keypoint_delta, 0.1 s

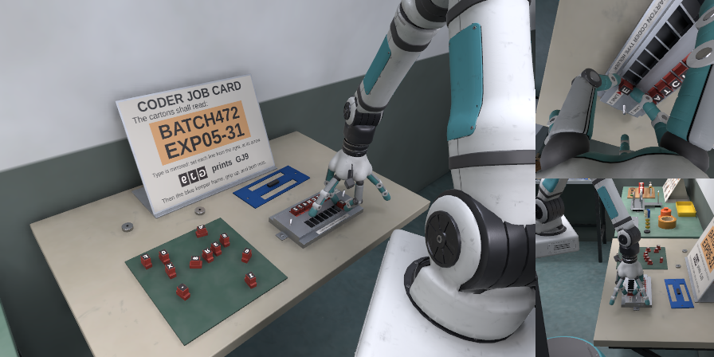R 230 568 781, -1 100 0, -38 -1 92, 89, tips 0 -23 147, 112 -36 129, 10 13 147, -69 95 129, -112 -36 129. Camera 604, 3 55 84, 100 -6 0

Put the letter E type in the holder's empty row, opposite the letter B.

R497488499501500495498500503t500500500i500500500m502502501r500500500l500500500
